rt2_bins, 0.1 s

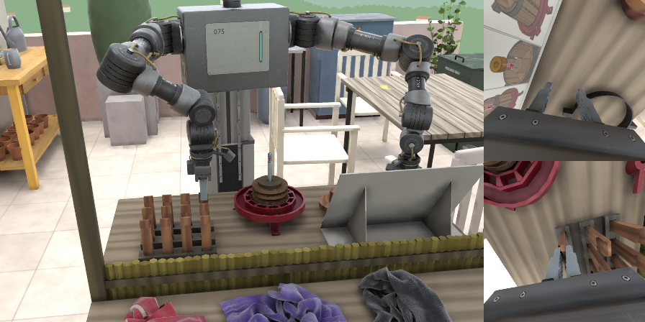R 407 -179 131, 0 0 -100, 99 -12 0, 8. L 455 480 50, 0 0 -100, -99 -12 0, 48. Base. Camera 1662 -349 802, -89 21 -41, 23 97 -2

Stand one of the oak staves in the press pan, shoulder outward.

0 128 128 131 128 128 128 255 128 128 128 128 128 128 143 128 128 128
